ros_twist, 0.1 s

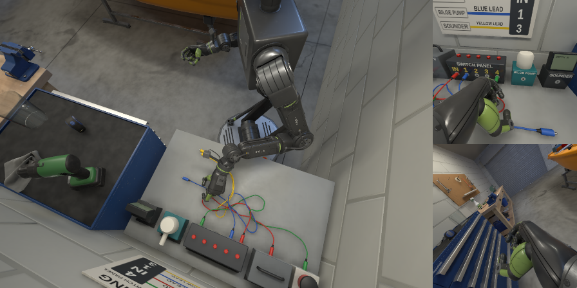R 356 -189 143, 70 65 -29, 68 -73 -2, 15, tips 17 25 107, 17 68 107, 6 44 74, -10 40 66, -21 39 59. L 344 466 63, 63 0 -78, -10 -99 -8, 15, tips 17 -26 107, 17 -68 108, 6 -44 74, -10 -40 66, -21 -39 59. Base. Camera 240 635 954, 2 -39 -92, -99 13 -7

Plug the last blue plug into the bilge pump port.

right_twist: {linear: {x: 0.000, y: 0.000, z: 0.000}, angular: {x: 0.00, y: 0.00, z: 0.00}}
right_gripper: {position: 0.016}
right_thumb: {thumb_x: 0.000, thumb_y: 0.000, thumb_z: 0.000}
right_index: {index_x: 0.000, index_y: 0.000, index_z: 0.000}
right_middle: {middle_x: 0.000, middle_y: 0.000, middle_z: 0.000}
right_ring: {ring_x: 0.000, ring_y: 0.000, ring_z: 0.000}
right_little: {little_x: 0.000, little_y: 0.000, little_z: 0.000}
left_twist: {linear: {x: 0.067, y: -0.087, z: -0.022}, angular: {x: -0.07, y: -0.02, z: -0.65}}
left_gripper: {position: 0.015}
left_thumb: {thumb_x: 0.000, thumb_y: 0.000, thumb_z: 0.000}
left_index: {index_x: 0.000, index_y: 0.000, index_z: 0.000}
left_middle: {middle_x: 0.000, middle_y: 0.000, middle_z: 0.000}
left_ring: {ring_x: 0.000, ring_y: 0.000, ring_z: 0.000}
left_little: {little_x: 0.000, little_y: 0.000, little_z: 0.000}
cmd_vel: {linear: {x: 0.000, y: 0.000}, angular: {z: 0.00}}
